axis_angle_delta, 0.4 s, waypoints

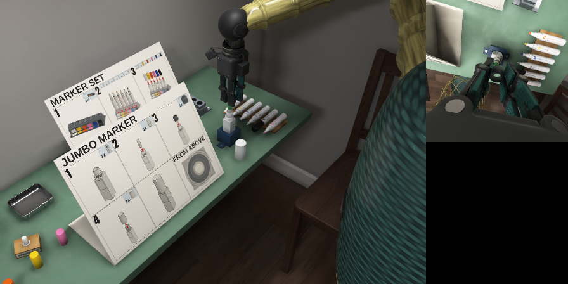R 560 -459 175, 0 0 -100, -40 -92 0, 23. Camera 249 576 933, 25 -71 -66, -94 -34 0

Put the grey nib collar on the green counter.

position: -3.2 -0.4 -0.6; rotation: 0.00 0.01 -1.00 42.1; gripper: 0.0
